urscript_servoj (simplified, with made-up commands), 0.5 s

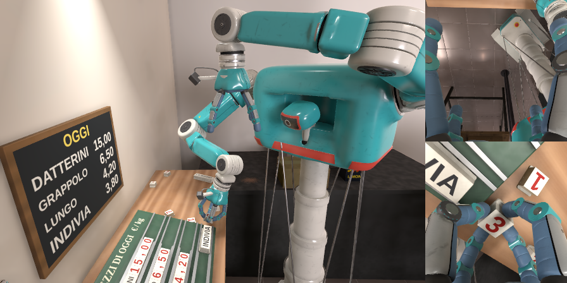R joints 41 38 -74 113 -148 98 37, 359 -201 47, 25 -26 -93, -72 -69 0, 22, tips 0 -18 122, 18 0 122, 0 17 122, -18 0 122. L joints 106 22 -67 77 -74 99 -11, 418 -25 431, 0 0 -100, 0 -100 0, 126, tips 0 73 123, 73 0 123, 0 -73 123, -73 0 123. Torso joints 573. Base. Camera 846 372 573, -64 -71 -31, -73 68 -4
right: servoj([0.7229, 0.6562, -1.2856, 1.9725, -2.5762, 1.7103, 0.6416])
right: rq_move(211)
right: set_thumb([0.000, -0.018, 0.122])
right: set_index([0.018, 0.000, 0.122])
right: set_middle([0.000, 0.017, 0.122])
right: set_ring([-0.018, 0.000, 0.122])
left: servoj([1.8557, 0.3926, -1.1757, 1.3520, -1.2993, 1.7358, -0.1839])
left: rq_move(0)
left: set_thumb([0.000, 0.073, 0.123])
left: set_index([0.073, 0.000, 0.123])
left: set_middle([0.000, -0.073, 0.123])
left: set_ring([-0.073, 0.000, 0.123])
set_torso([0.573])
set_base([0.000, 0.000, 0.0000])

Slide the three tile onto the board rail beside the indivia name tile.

right: servoj([0.8079, 0.5814, -1.3308, 1.8304, -2.5259, 1.6483, 0.6434])
right: rq_move(241)
right: set_thumb([0.000, -0.011, 0.119])
right: set_index([0.006, -0.001, 0.117])
right: set_middle([0.000, 0.006, 0.117])
right: set_ring([-0.008, -0.001, 0.117])
left: servoj([1.8556, 0.3923, -1.1759, 1.3503, -1.2995, 1.7358, -0.1855])
